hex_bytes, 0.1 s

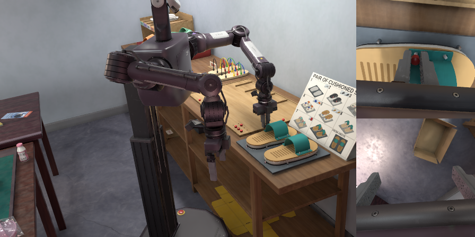R 48 688 1064, 0 100 0, 33 0 94, 110. L 332 881 1703, 0 100 -1, 94 0 34, 13. Base. Camera 953, -5 42 91, 99 13 0

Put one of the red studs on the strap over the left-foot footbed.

8008008008008008000008098028177FB80E7FFEDE800800800
